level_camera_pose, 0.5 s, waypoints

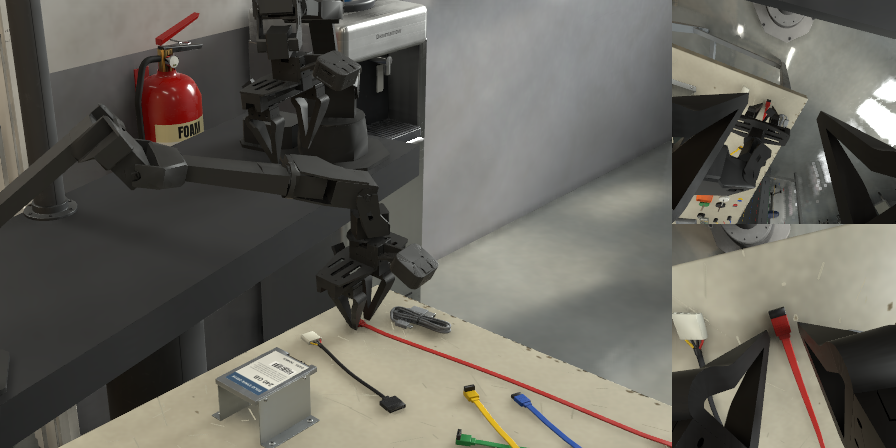R 27 713 1283, 1 99 10, 65 -8 76, 28. L -67 492 1371, 6 100 0, 59 -4 81, 66. Camera 727, -1 41 91, 100 1 0
R507678571501599510565492576028 L483623593506600500559496581066

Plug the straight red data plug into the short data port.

R506678571500599510564492577003
